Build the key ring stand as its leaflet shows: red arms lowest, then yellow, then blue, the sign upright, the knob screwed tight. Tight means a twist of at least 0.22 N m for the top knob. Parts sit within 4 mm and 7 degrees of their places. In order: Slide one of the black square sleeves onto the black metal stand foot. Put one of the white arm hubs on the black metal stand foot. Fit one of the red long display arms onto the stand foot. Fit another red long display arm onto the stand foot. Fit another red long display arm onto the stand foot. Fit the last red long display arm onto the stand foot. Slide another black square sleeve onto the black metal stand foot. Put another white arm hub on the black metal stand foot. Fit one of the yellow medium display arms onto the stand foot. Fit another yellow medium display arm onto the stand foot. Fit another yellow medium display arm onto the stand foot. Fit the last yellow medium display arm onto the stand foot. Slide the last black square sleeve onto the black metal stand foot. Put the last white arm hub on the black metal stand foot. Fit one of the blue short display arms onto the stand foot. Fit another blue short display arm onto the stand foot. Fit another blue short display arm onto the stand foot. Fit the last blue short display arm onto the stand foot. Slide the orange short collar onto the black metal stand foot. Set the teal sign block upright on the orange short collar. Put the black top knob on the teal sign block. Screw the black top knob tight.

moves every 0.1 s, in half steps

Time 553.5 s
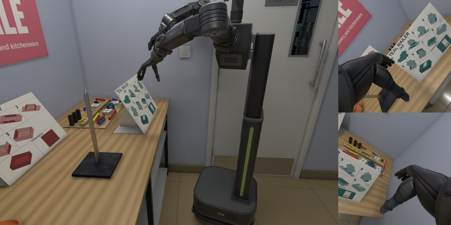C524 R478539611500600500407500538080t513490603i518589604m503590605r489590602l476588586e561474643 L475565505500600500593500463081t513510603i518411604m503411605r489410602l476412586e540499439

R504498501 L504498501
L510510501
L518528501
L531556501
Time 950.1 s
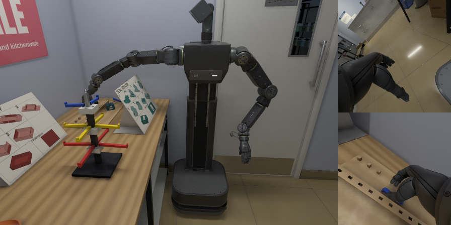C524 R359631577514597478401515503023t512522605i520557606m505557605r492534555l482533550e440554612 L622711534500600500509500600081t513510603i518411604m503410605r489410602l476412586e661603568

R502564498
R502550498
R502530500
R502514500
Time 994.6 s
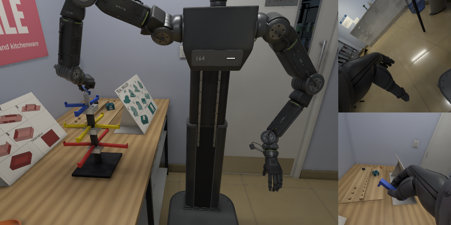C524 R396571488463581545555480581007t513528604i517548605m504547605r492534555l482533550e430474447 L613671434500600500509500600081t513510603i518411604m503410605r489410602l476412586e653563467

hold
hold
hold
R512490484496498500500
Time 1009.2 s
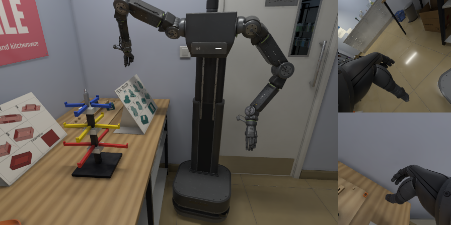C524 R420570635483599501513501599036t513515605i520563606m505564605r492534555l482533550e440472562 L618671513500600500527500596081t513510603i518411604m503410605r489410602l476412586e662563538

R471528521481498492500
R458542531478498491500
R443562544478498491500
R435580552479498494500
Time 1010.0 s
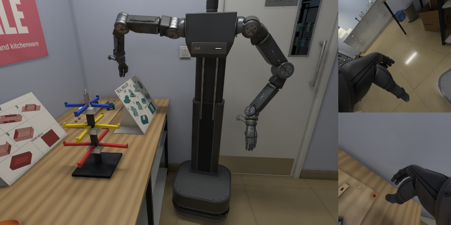C524 R405595649491598483512518598036t513515605i520563606m505564605r492534555l482533550e433498580 L617671513500600500527500596081t513510603i518411604m503410605r489410602l476412586e662563538

R490630547507500506500
R502630536510502507500
R509618519514502508500
R513604500518502511500
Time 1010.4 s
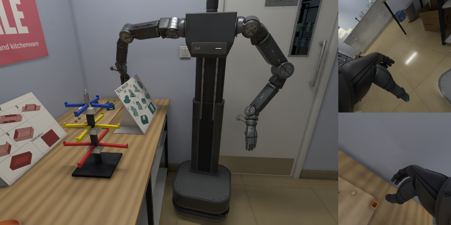C524 R405615655490599489513512598036t513515605i520563606m505564605r492534555l482533550e436513594 L618671513500600500527500596081t513510603i518411604m503410605r489410602l476412586e662563538

R512586474519502512500
R509568455519500512500
R501544446516498511500
R498526449514498508500
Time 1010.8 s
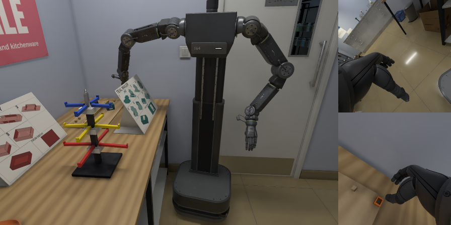C524 R407625650485599499513503599036t513515605i520563606m505564605r492534555l482533550e438520595 L618671513500600500527500596081t513510603i518411604m503410605r489410602l476412586e662563538

R498512464
hold
R500500492503500503500
hold
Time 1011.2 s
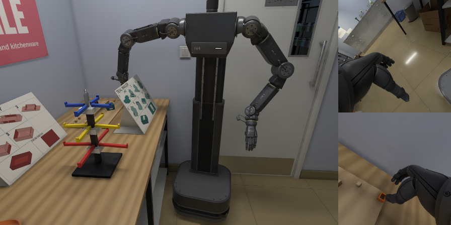C524 R406627647483599502513500599036t513515605i520563606m505564605r492534555l482533550e437520594 L618671513500600500527500596081t513510603i518411604m503410605r489410602l476412586e662563538

hold
hold
hold
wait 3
R499508498500500494500
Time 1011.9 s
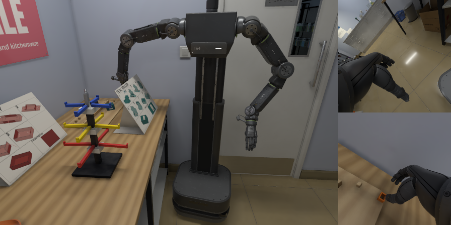C524 R406627647483598503513500599036t513515605i520563606m505564605r492534555l482533550e437520594 L618671513500600500527500596081t513510603i518411604m503410605r489410602l476412586e662563538

R497520495498500487500
R495530490497500480500e512542503
R495538490497500476500
R495548488496500478500
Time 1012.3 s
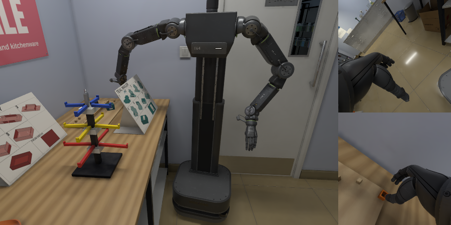C524 R405631646492600502513499599036t513515605i520563606m505564605r492534555l482533550e439526595 L618671513500600500527500596081t513510603i518411604m503410605r489410602l476412586e662563538

R496554491497500482500
R500554494
R503546497
R502530499
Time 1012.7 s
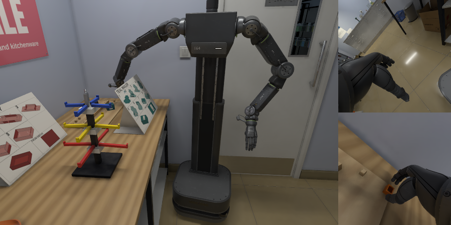C524 R405639645500600500513500599036t513515605i520563606m505564605r492534555l482533550e444538596 L617671513500600500527500596081t513510603i518411604m503410605r489410602l476412586e662563538

R502516499500500500500
hold
hold
hold
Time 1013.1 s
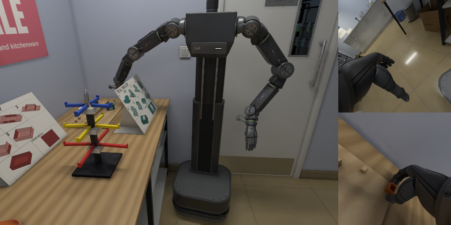C524 R405641644500600500513500599036t513515605i520563606m505564605r492534555l482533550e446542596 L618671513500600500527500596081t513510603i518411604m503410605r489410602l476412586e662563538

hold
Rt501508500i498494500m498494500
Rt501510500i498490500m498490500
hold
hold
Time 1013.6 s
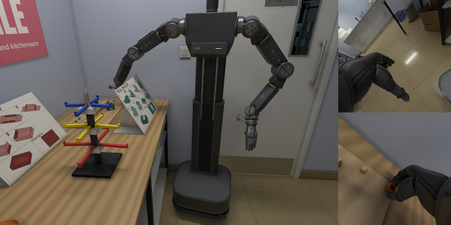C524 R405641645500600500513500599020t514523605i518556606m503556606r492534555l482533550e446542596 L618671513500600500527500596081t513510603i518411604m503410605r489410602l476412586e662563538

Rt500503500i500497500m500497500
Rt500505499i500495499m501496499
Rt500507498i499494498m501495498
Rt500509497i499493497m501494497
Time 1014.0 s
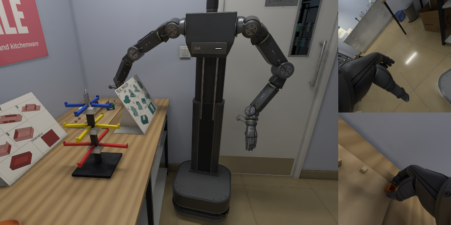C524 R405641645500600500513500599018t514523605i518554606m504554606r492534555l482533550e446542596 L618671513500600500527500596081t513510603i518411604m503410605r489410602l476412586e662563538

Rt500511497m501494497
Rt500514496
hold
hold
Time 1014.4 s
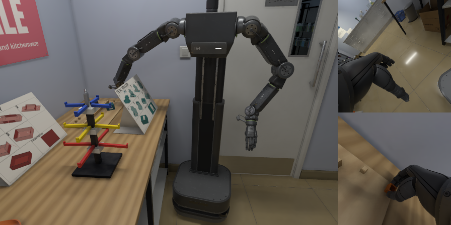C524 R405641645500600500513500599017t513523605i517553605m504553605r492534555l482533550e446542596 L618671513500600500527500596081t513510603i518411604m503410605r489410602l476412586e662563538

R500480500
R500464500
R501456498500502500500
R504458495500508500500
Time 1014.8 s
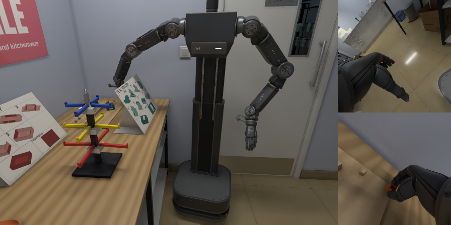C524 R405638645500600500513500599017t513523604i517553605m505553605r492534555l482533550e443536596 L618671513500600500527500596081t513510603i518411604m503410605r489410602l476412586e662563538

R504460487500516500500
R503460474500526500500
R505454456500536500500
R506448437500544500500
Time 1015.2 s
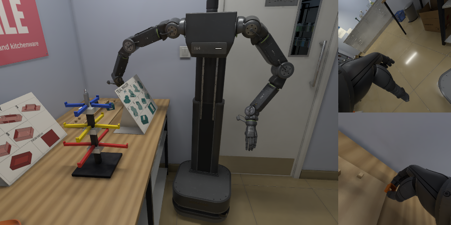C524 R405631641499600500525500597017t513523604i517553605m505553605r492534555l482533550e440528594 L618671513500600500527500596081t513510603i518411604m503410605r489410602l476412586e662563538

R508442423498548499500
R507440410498550499500
R510440403498552499500
R509440398499552498500
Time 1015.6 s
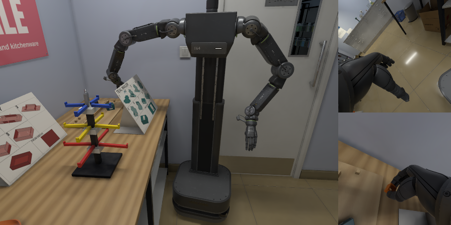C524 R406622628499600500550501587017t513523604i517553605m505553605r492534555l482533550e436518591 L617671513500600500527500596081t513510603i518411604m503410605r489410602l476412586e662563538

R508440394499552498500
R509440392501552498500
R509440390500552500500
R510442386498552499500
